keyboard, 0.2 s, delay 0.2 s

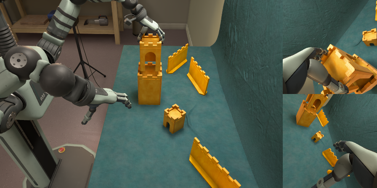R -108 442 413, -1 100 1, 82 0 58, 81, tips 13 -26 94, 18 104 95, 3 105 96, -10 106 92. L 36 463 889, -4 100 5, -100 -4 7, 81, tips 13 14 101, 18 -94 101, 4 -93 103, -10 -92 101. Camera 822, -1 66 75, 100 1 0

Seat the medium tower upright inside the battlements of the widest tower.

L> a1 f5 e1 x1
